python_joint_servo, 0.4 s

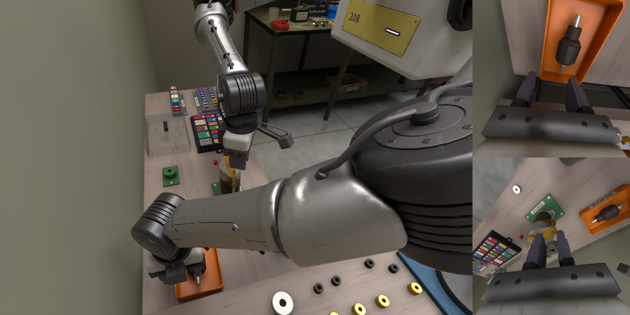R joints 78 3 -105 93 78 -75 -57, 418 90 207, -1 0 -100, 49 87 -1, 21. L joints 78 31 -120 68 -86 53 -54, 589 265 101, 0 0 -100, -100 4 0, 50. Torso joints 525. Base. Camera 542 468 591, -21 -69 -69, -96 27 3
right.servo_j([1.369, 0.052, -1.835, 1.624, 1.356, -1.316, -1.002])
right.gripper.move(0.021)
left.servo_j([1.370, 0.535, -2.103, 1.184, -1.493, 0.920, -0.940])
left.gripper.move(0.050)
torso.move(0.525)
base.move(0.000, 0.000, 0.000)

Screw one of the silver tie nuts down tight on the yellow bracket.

right.servo_j([1.334, 0.046, -1.864, 1.596, 1.315, -1.280, -1.066])
right.gripper.move(0.000)
